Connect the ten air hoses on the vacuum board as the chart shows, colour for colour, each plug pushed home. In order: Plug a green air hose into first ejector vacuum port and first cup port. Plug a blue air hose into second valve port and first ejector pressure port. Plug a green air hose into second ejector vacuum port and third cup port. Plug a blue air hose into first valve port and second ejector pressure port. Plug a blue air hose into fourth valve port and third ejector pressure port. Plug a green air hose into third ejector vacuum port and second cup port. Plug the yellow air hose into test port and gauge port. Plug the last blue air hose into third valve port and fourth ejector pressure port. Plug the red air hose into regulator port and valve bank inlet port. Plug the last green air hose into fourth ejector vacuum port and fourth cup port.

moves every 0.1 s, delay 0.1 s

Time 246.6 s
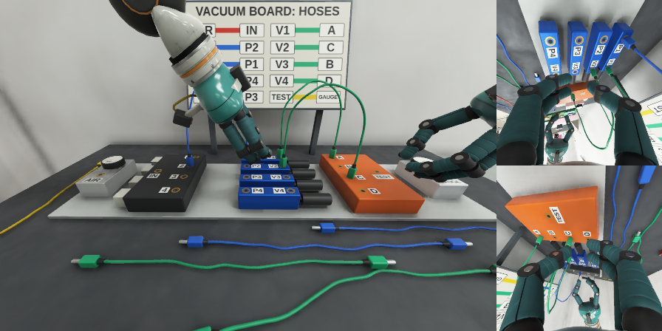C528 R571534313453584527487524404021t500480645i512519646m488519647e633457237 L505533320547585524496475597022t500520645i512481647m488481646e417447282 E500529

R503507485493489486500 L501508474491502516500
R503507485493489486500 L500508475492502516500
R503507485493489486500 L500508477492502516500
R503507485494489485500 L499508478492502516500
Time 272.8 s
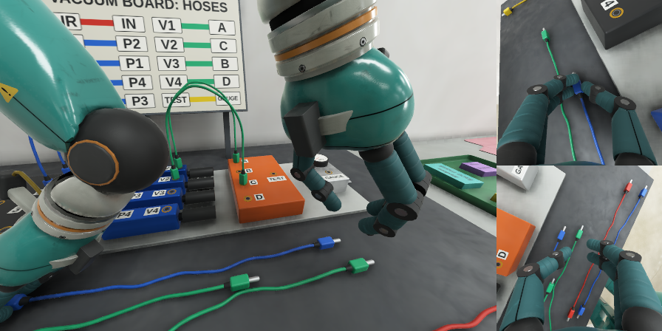C528 R528532286542591508562478425022t500480645i512519646m488519647e575456285 L433557276430570487517534592005t500512644i512492646m488486647e428456286 E500529

Lt500492497i500508497m500509497
Lt500480490i500517491m500519492
R500500501 L500501499t500471482i500524485m500525487
R500504504501500497500 L501494500500500496500i500522487
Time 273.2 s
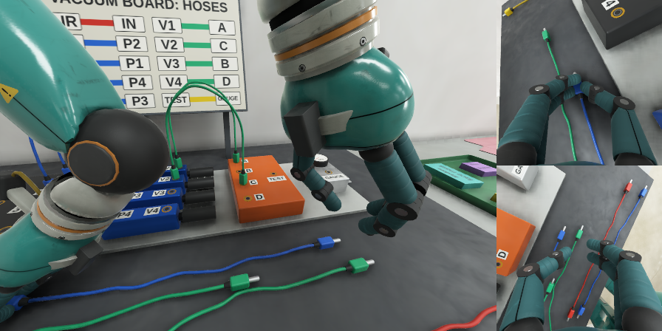C528 R528532287542591508562478425022t500480645i512519646m488519647e575456285 L433558276430570486517535592000t500508642i512502642m488487646e428456286 E500529

R500509507502501494500 L501486500501500492500t500477487i500513493
R499511509502502492500 L502484501502500487500t500484491i500508496m500522490
R500512509502502491500e477504503 L503488501503500484500t500490496i500504499m500518493
R500512509502501490500e474499503 L503491501503500483500t500493497i500501499m500515494
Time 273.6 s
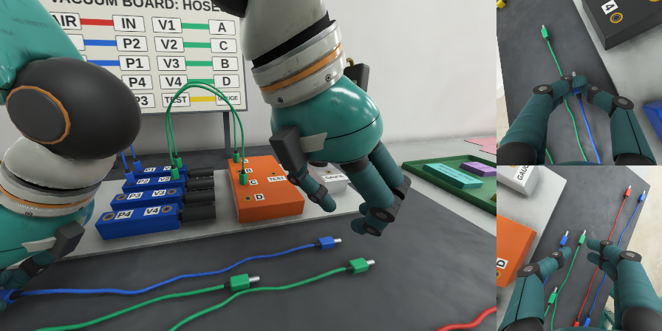C528 R528536290552585509558473423022t500480645i512519646m488519647e568458286 L434552276443582489523529593000t500507642i512502642m488486647e417448282 E500529

R500511510502501490500e473497502 L503492501503500482500i500502499
R500513510502502491500e475503501 L503491501503500482500t500491496
R500514511502502491500 L503490501503500482500
R500519510502501491500 L504491501503500482500
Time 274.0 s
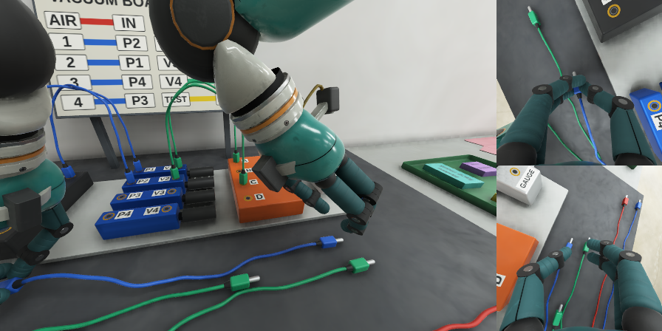C528 R529541295563577510551468420022t500480645i512519646m488519647e557460287 L436549277467594492529518594000t500508643i512501643m488486647e401442273 E500529

R500522509502501491500e475515500 L503491501503500484500
R500514506e482508499 L502494501502500490500
R500505502501500498500
hold
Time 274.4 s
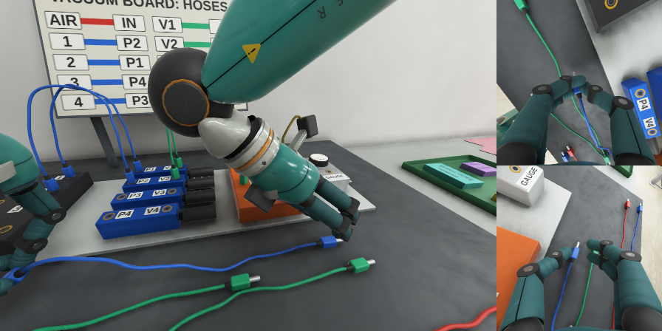C528 R529546297570571510547465419022t500480645i512519646m488519647e550464287 L437546277482598495531510594000t500508643i512501643m488486647e392441266 E500529

R500501500
hold
hold
hold
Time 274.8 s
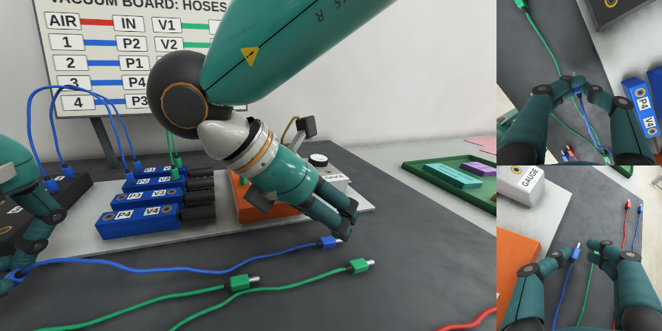C528 R529547297570571511547465419022t500480645i512519646m488519647e550464286 L437546277482598495531510594000t500508643i512501643m488486647e392441266 E500529

R502511499
R504521499
R503522499499500500500
R501517500t500504500i500497500m500496500
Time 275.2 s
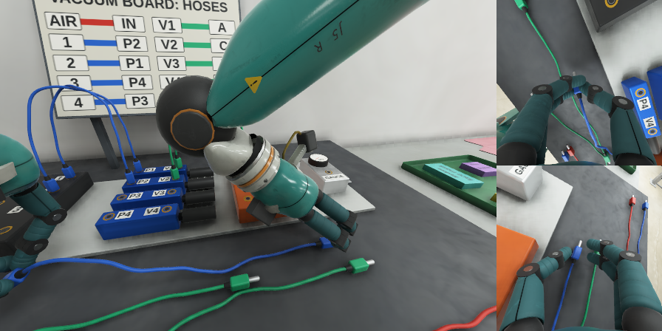C528 R530553297570571510547465419022t500480645i512519646m488519647e549468286 L437546277482598495531510594000t500508643i512501643m488486647e392441266 E500529

R500511500i500496500m500495500
R500505500t500504500m500495500
R500504499t500503501i500496500m500495500
R501504498t500503501i500496500m500495500 L500500500
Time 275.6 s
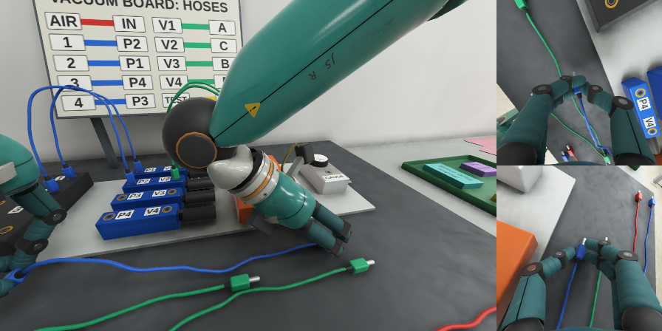C528 R530556298570571511547465419011t500487644i512515646m488514647e549470286 L437547277482598495531510594000t500508643i512501643m488486647e392441266 E500529

R501504498t500502501i500496500m500495500
Rt500497501i500496501m500500499
Ri500496500m500500499
Ri500495500
